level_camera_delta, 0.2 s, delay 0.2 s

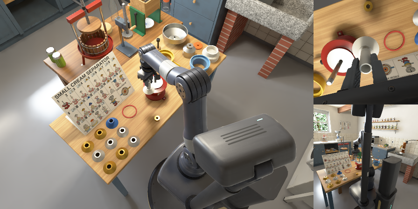R -36 912 680, -1 100 0, -66 0 -75, 21. Base. Camera 1155, 1 86 51, 100 -1 0

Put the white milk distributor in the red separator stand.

R505444560500500500489 B500500500
